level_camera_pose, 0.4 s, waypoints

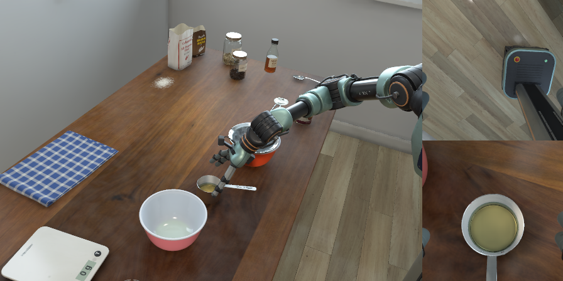R 76 814 913, -54 84 0, 1 0 100, 126, tips 0 -74 146, 12 73 147, -12 73 147. L 507 554 235, 0 100 0, -35 0 94, 126, tips 0 75 145, 12 -74 147, -12 -74 147. Camera 899, 4 60 80, 100 -7 0
R519703478446584500501500600126t500500500i500500500m500500500 L627638309500600500465500594126t500500500i500500500m500500500

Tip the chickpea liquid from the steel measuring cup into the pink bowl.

R516712478445583500501500600098t500516499i500481499m500481499
